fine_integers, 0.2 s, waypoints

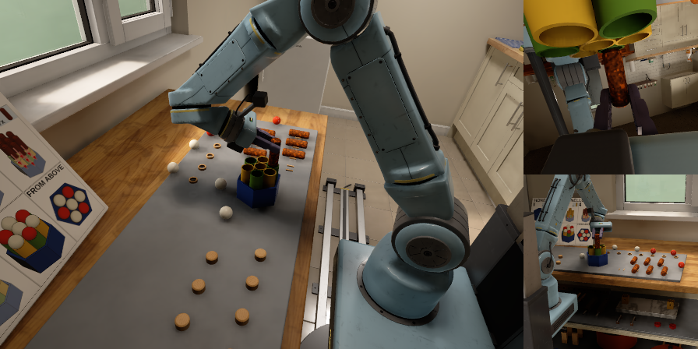R 377 -124 154, -88 -23 -42, 25 -97 1, 22. Base. Camera 291 450 495, 15 -80 -59, -97 -24 8
37651,-12370,15418,25157,3201,-16012,2234,0,0,0

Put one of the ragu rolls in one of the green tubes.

37651,-12370,13918,25160,3223,-16030,2206,1,-16,0
